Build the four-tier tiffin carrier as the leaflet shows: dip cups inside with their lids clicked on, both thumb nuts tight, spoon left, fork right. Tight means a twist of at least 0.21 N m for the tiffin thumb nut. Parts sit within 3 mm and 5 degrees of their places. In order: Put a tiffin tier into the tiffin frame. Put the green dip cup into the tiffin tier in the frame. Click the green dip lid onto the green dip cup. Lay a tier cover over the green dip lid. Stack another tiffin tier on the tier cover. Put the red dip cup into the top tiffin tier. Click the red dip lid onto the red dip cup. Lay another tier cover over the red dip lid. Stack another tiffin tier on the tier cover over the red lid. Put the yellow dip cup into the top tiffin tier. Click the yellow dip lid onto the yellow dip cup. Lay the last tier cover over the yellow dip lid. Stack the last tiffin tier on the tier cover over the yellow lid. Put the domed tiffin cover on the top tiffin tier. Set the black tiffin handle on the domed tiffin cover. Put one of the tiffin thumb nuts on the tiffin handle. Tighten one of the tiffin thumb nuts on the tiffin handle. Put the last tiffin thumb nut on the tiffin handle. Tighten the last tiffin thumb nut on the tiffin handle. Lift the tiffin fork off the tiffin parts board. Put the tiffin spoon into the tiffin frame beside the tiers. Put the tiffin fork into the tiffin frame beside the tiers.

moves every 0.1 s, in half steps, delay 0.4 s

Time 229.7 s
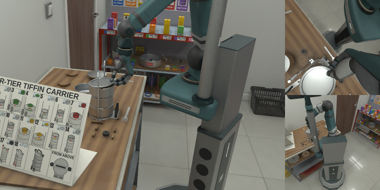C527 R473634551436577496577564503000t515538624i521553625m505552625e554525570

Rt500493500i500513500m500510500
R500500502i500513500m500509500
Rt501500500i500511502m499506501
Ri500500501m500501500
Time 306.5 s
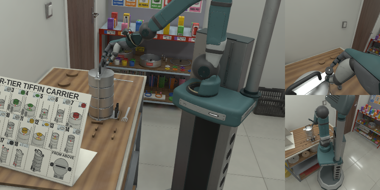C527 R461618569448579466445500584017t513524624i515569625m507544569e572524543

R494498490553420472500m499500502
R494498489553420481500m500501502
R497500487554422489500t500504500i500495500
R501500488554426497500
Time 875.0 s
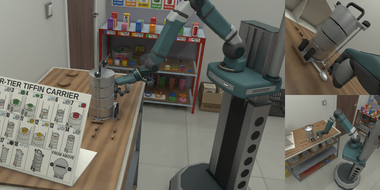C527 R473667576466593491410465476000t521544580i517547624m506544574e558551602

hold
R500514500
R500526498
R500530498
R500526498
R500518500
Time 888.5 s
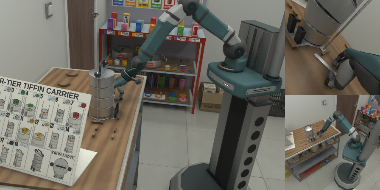C527 R468678586493600499402493481013t517527605i518568608m506544574e551557605

R500506500t500498503
Rt500504502i500495500
Rt500504501
Rt500505500i500494500
Ri501494500
Ri501494499
Ri501494500
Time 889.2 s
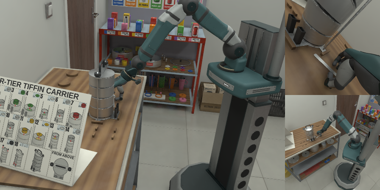C527 R468678586493600499402493482014t517527606i518567608m506544574e551557605

Rt501502501i501495500
Rt501503501i501495500
Rt500504501i500495500
Rt500504501
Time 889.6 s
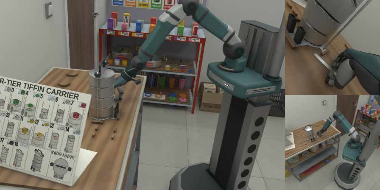C527 R468678586493600499402493482005t517531606i518559608m506544574e551557605

Rt501501500i500499499m500500499
Rt501503498i501497497m500500497
hold
Rt500502499m500500497
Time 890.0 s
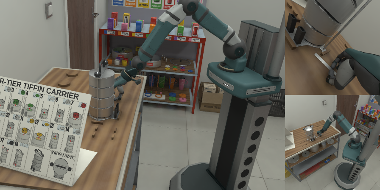C527 R468678586493600499402493482000t517534607i519554609m506544574e551557605

Ri500497499m500500497
hold
Rm500500497
hold
R500500500m500500497
R500494500
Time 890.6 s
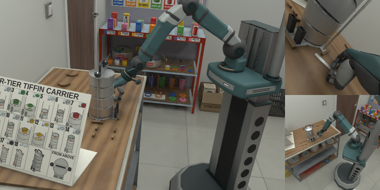C527 R468678586493600499402493482000t518535606i519554607m506544570e551558605

R500488500m500500497
R500482502
R500478502
R500476500
R500476500
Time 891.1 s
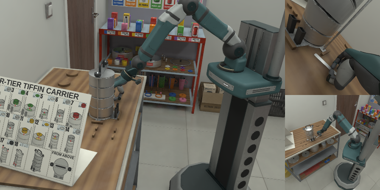C527 R468677586493600499402493481000t517535606i519554608m506544566e552557605

R500478500
R500484500
hold
hold
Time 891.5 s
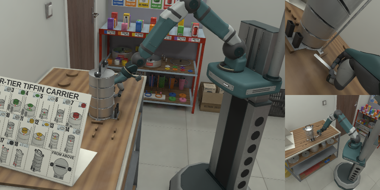C527 R468673586493600499402493482000t517535606i519554608m506544565e553555606

hold
hold
hold
hold
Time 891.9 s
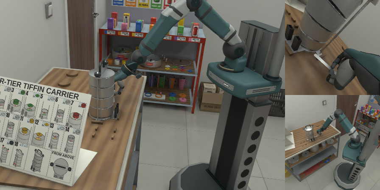C527 R468670586493600499402493482000t517535606i519554608m506544564e555553606

R508482500500500502500
R517464497501498504500
R517460496503494507500
R513472497504492509500
R509482498506490511500
R507484497508490512500
R507486497508490510500
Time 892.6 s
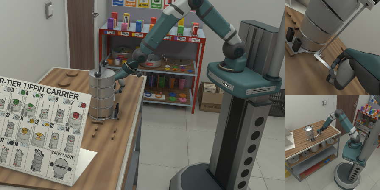C527 R469667585491600499402491481000t517535606i519554608m506544564e558550606

R506488499508490510500
R504490499508490510500
R505490497508490510500
R507492497508490510500
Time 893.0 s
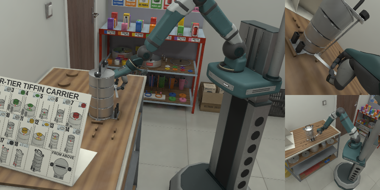C527 R471662585484599502405485474000t517535606i519554608m506544564e561546606

R507492497508490510500
R504492499508492510500
R502492498508492510500
R504492499508492510500
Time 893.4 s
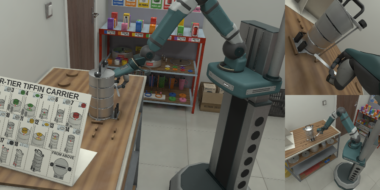C527 R472660585477597506408480466000t517535606i519554608m506544564e563545606

R507492497508490510500
R504492499508490510500
R504494499510492510500
R504496499510492508500
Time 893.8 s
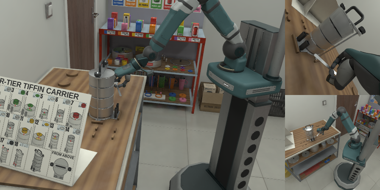C527 R473658585468594510413475458000t517535606i519554608m506544564e565544606

R504494499510492510500
R504494499510492510500
R504494499508492510500
R504494499508492510500
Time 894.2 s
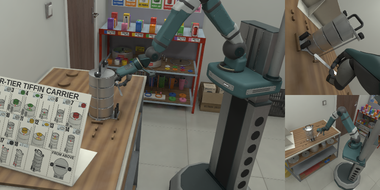C527 R474656585461591514418472451000t517535606i519554608m506544564e566543606

R504494499510492510500
R504494499510492510500
R502494498510492510500
R502494498510492510500
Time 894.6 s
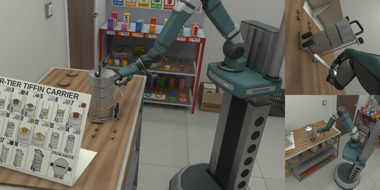C527 R474655584454587517422470445000t517535606i519554608m506544564e566543606

R504496499510492510500
R504496499510492510500
R504496499510494510500
R504496499510494510500
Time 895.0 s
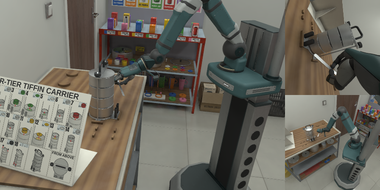C527 R475653584446581521428468438000t517535606i519554608m506544564e566542605

R504496499510494510500
R504496499510494510500
R504496499510494510500
R504496499510494510500
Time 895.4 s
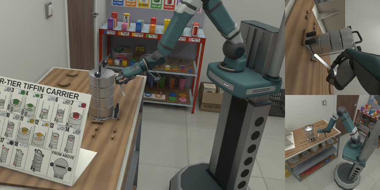C527 R475652584440576523433468433000t517535606i519554608m506544564e566542605

R502496498510494510500
R502496498512494511500
R504496499512494511500
R504496499510494510500
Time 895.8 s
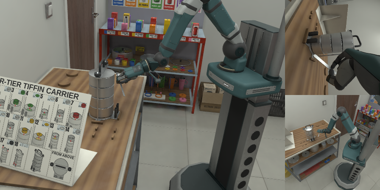C527 R476651584433570526439468427000t517535606i519554608m506544564e566543604

R504496499510494510500
R504498499512494511500
R504498499512496511500
R504496499510496510500
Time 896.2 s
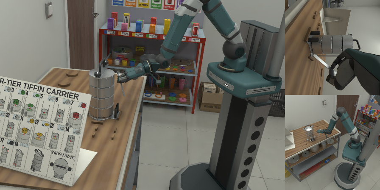C527 R476650584426561528445470422000t517535606i519554608m506544564e565543604

R504496499510496510500
R504498499512496511500
R502498498512496511500
R502496498512496513500
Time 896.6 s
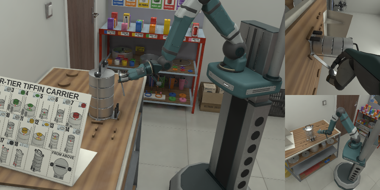C527 R477649584421553530450472418000t517535606i519554608m506544564e564544603

R504496499512496513500
R504498499510496510500
R504498501510496510500
R504498501512498511500
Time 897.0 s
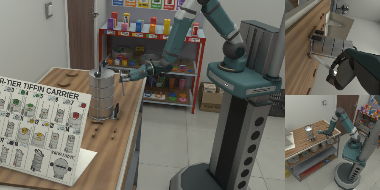C527 R477648583416545531455476414000t517535606i519554608m506544564e563546602

R504498499512498511500
R504498499512498513500
R504498499512498513500
R504498499512498511500
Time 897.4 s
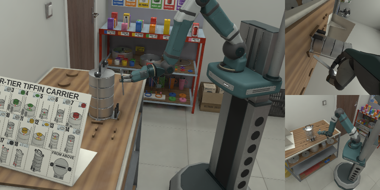C527 R478647583412535532459479411000t517535606i519554608m506544564e562547601

R504498499510498510500
R504496499510498512500
R504496499512498513500
R504498499512498511500
